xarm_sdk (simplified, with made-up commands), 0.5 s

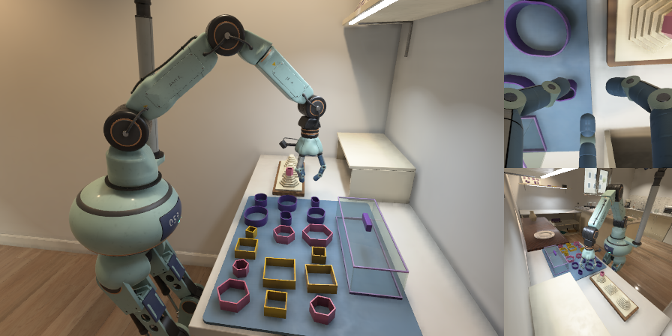R 506 215 103, -1 -1 -100, 55 83 -1, 44, tips 0 -30 147, 26 15 146, -26 15 147. Base. Camera 476 -740 525, -16 91 -38, 99 17 -2
arm.set_servo_cartesian([506.1, 214.6, 103.4, -179.5, -0.2, 146.5])
arm.set_gripper_position(262)
arm.move_thumb(0.0, -29.7, 146.8)
arm.move_index(25.7, 14.8, 146.2)
arm.move_middle(-26.5, 14.9, 147.0)
base.move(0.0, 0.0, 0.0)

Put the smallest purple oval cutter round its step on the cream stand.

arm.set_servo_cartesian([534.0, 172.9, 75.1, -179.8, -0.3, 161.5])
arm.set_gripper_position(263)
arm.move_index(26.7, 15.6, 146.2)
arm.move_middle(-26.4, 14.9, 147.0)
base.move(-0.2, -0.1, 0.0)
